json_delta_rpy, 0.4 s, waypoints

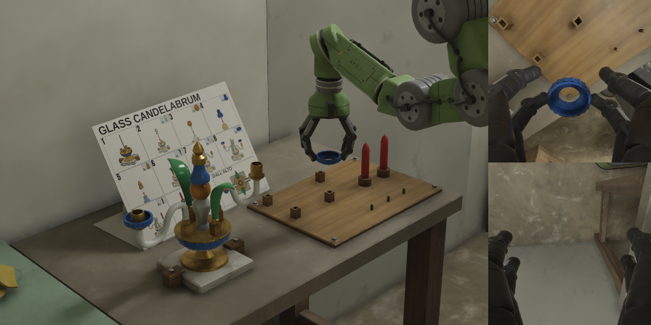R 389 -425 975, 0 0 -100, 6 100 0, 126, tips 18 -74 147, 18 74 147, -18 74 147, -18 -74 147. L 435 126 957, 1 0 -100, -67 -74 -1, 65, tips 19 41 147, 18 -40 147, -18 -33 148, -18 33 147. Base. Camera -709 1431 1692, 68 -62 -40, -68 -73 -3

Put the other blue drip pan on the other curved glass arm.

{"right": {"position": {"x": -0.1, "y": 0.0, "z": 0.0}, "index": {"index_x": 0.0, "index_y": -0.1, "index_z": 0.0}, "middle": {"middle_x": 0.0, "middle_y": -0.1, "middle_z": 0.0}, "ring": {"ring_x": 0.0, "ring_y": 0.1, "ring_z": 0.0}}, "left": {"position": {"x": 26.2, "y": 88.0, "z": 41.9}, "rotation": {"roll": 1.1, "pitch": 0.0, "yaw": 10.0}, "thumb": {"thumb_x": 0.0, "thumb_y": -0.4, "thumb_z": 0.0}, "index": {"index_x": 0.0, "index_y": -0.3, "index_z": 0.0}, "middle": {"middle_x": 0.0, "middle_y": 13.3, "middle_z": -2.5}, "ring": {"ring_x": 0.0, "ring_y": -15.4, "ring_z": -2.9}}, "base": {"forward": 0.0, "left": 0.1, "turn_left": 0.0}}
